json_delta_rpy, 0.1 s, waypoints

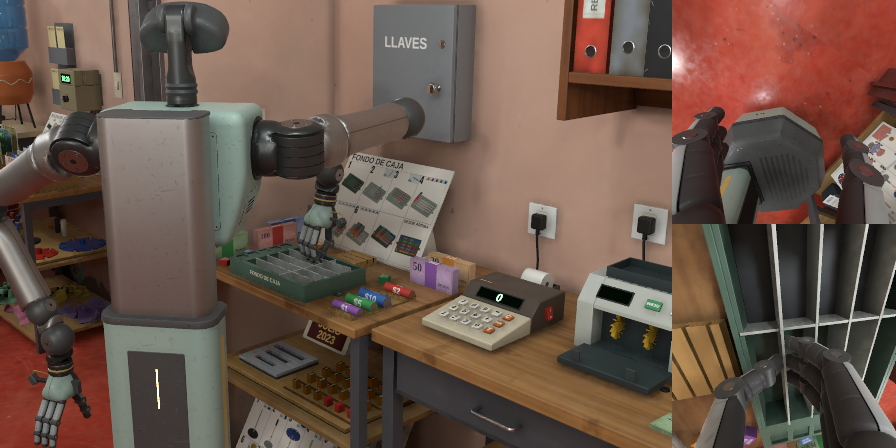R 517 -191 853, -9 15 -98, -76 63 16, 0, tips 0 -8 144, 23 6 146, 0 7 146, -23 7 147. L 134 371 508, 0 0 -100, 97 -25 0, 126, tips 0 76 145, 23 -74 147, 0 -74 147, -23 -74 147. Base. Camera -1549 -560 1518, 95 14 -26, 15 -99 0

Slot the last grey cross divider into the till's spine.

{"right": {"position": {"x": 0.1, "y": -0.1, "z": -4.1}, "rotation": {"roll": -0.5, "pitch": 0.2, "yaw": 0.1}, "thumb": {"thumb_x": 0.0, "thumb_y": 22.2, "thumb_z": -13.0}, "index": {"index_x": 0.0, "index_y": -15.7, "index_z": -8.0}, "middle": {"middle_x": 0.0, "middle_y": -15.3, "middle_z": -7.5}, "ring": {"ring_x": 0.0, "ring_y": -12.9, "ring_z": -6.1}}, "left": {"position": {"x": 0.1, "y": 0.0, "z": -0.2}, "rotation": {"roll": -0.1, "pitch": -0.1, "yaw": -0.2}}}
